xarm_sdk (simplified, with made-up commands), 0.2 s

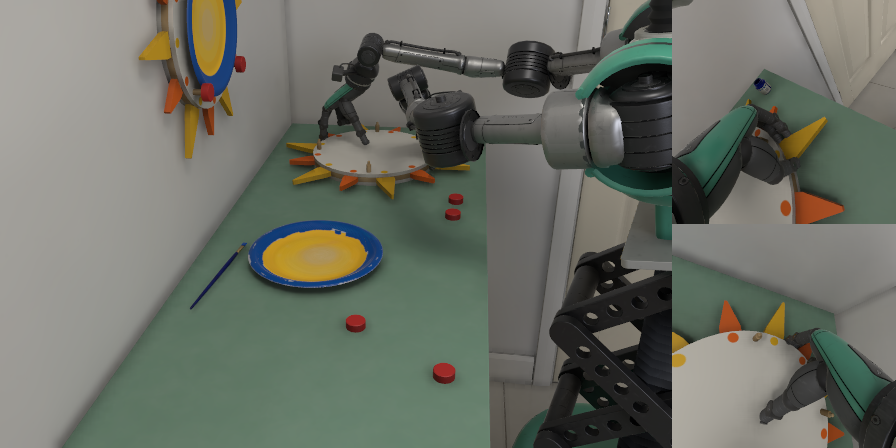R 719 -216 35, -19 3 -98, 97 -17 -19, 96, tips 15 -12 123, 24 108 124, 7 108 125, -10 40 66, -22 39 60. L 497 -216 22, -2 0 -100, 7 100 0, 30, tips 19 -24 124, 24 -69 125, 5 -68 125, -10 -43 56, -22 -42 51. Base. Camera 18 1131 603, 42 -78 -46, -89 -46 -3
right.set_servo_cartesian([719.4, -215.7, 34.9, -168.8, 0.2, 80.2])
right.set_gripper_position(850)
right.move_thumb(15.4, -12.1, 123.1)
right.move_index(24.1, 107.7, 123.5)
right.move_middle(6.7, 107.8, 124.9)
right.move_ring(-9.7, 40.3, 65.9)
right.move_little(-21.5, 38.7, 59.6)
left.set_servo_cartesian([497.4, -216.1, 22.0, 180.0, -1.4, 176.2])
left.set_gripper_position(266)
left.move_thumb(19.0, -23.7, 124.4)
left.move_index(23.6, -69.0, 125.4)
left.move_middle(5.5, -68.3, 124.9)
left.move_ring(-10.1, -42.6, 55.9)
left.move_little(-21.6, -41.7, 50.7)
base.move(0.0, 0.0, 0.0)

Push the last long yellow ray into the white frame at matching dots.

right.set_servo_cartesian([715.7, -215.6, 33.0, -168.3, 0.4, 80.1])
right.set_gripper_position(796)
right.move_thumb(15.5, -12.2, 123.5)
right.move_index(21.6, 91.4, 128.7)
right.move_middle(7.3, 100.3, 125.9)
right.move_ring(-9.8, 40.3, 66.0)
right.move_little(-21.1, 38.8, 59.0)
left.set_servo_cartesian([504.8, -213.0, 21.5, 179.9, -0.9, 176.7])
left.set_gripper_position(133)
left.move_thumb(21.1, -71.3, 100.4)
left.move_index(20.2, -43.2, 115.4)
left.move_middle(5.1, -44.4, 113.9)
left.move_ring(-10.2, -42.8, 55.7)
left.move_little(-21.2, -41.8, 50.6)
base.move(0.2, 0.0, 0.0)
